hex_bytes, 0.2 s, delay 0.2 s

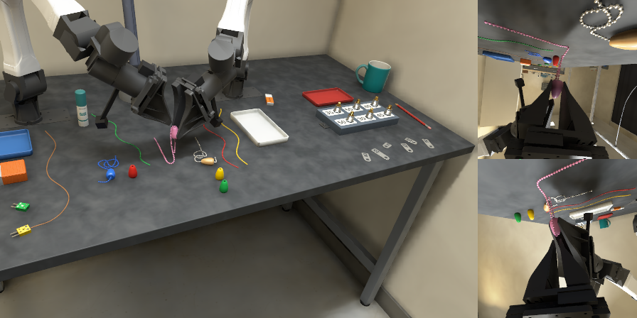R -107 469 800, 85 50 18, -21 -1 98, 9. L -81 506 810, -61 47 -63, 71 -4 -71, 19. Camera 582, 7 57 82, 99 -12 0

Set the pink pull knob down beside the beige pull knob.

82D8016D392E8258BFE11807805800808814817C32
